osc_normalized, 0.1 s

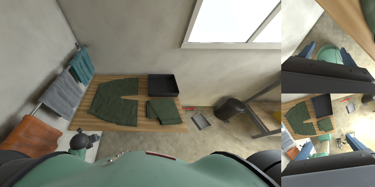R 679 -302 1679, 0 0 -100, 0 -100 0, 110. L 285 350 837, 21 9 -97, 45 -89 2, 84. Base. Head 0 52. Camera 132 -2 1605, 62 0 -79, 0 -100 0

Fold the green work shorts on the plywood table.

[0.000, 0.000, 0.000, 0.000, 0.000, 0.000, -1.00, 0.081, 0.056, 0.040, -0.016, -0.020, 0.118, -0.42, 0.000, 0.000, 0.000, 0.000, 0.000]
